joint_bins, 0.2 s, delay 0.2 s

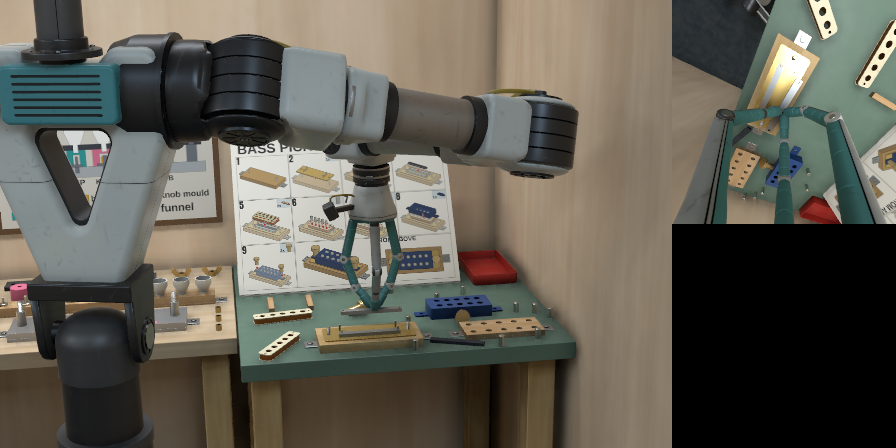R joints 61 66 -77 124 72 -85 45, 459 -306 60, -1 0 -100, 98 20 -1, 1, tips 0 -10 198, 4 3 199, -4 3 199. Torso joints 439. Base. Camera -1154 -473 653, 95 13 -27, 13 -99 -3

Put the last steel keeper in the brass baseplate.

128 129 128 129 127 129 128 21 128 128 128 128 128 128 128 128 128 128 128 128 128
